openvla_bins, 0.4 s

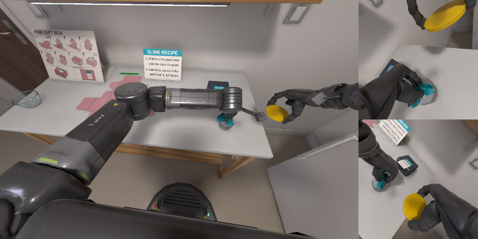R 393 -28 471, 1 58 81, -14 -80 58, 73, tips 16 6 124, 24 93 125, 6 93 125, -10 43 56, -22 42 51. L 238 -7 581, 1 58 81, -60 65 -46, 5, tips 15 -34 125, 24 -54 126, 6 -55 125, -10 -40 65, -22 -39 58. Base. Head 7 50. Camera 1332, -1 -58 -81

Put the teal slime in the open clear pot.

128 128 128 128 128 128 153 128 128 128 128 128 128 128 128 128 128 128 128 128 128 128 127 136 140 128 128 128 0 128 128 128 128 128 128 128 128 128 128 128 128 128 128 128 128 128 128 128 128
